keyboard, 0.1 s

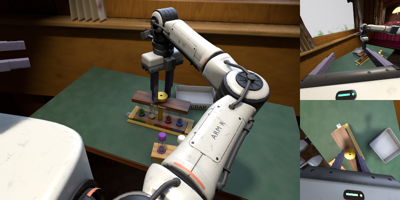R 41 434 595, 0 100 0, 85 0 53, 43. L -353 250 541, 86 13 50, 50 -2 -86, 128. Base. Camera 563, 0 60 80, 100 0 0

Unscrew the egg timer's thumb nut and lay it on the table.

R> q12 x10
